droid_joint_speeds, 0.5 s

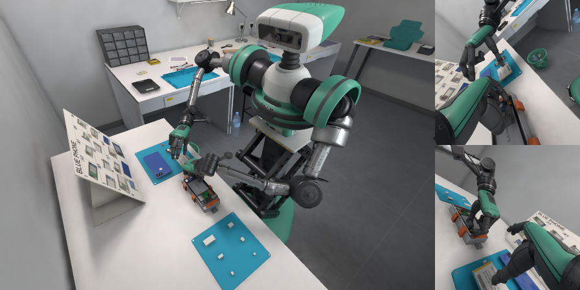R joints 27 82 -56 126 112 8 -47, 445 -173 875, 44 37 -82, 63 52 57, 96, tips 15 -12 123, 24 106 124, 6 106 126, -10 40 66, -21 39 60. L joints 42 20 -49 96 65 -71 -42, 436 -58 826, 4 -9 -100, 0 100 -9, 4, tips 17 -33 106, 18 -59 108, 7 -45 64, -10 -42 57, -22 -41 52. Torso joints 252. Base. Camera 719 471 1527, -45 -60 -66, -81 59 2

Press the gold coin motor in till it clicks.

[-0.05, -0.10, 0.47, -0.19, -0.21, -1.03, 0.42, 0.25, 0.001, 0.032, 0.001, 0.000, -0.033, 0.001, 0.000, -0.028, -0.001, 0.000, 0.000, 0.000, 0.000, 0.000, 0.000, -0.25, 0.15, 0.15, 0.40, -0.25, 0.27, 0.41, 0.94, 0.000, 0.000, 0.000, 0.003, 0.009, -0.006, 0.000, 0.002, 0.011, 0.000, 0.001, 0.008, 0.001, 0.003, 0.007, 0.000, 0.000, -0.001, -0.002]
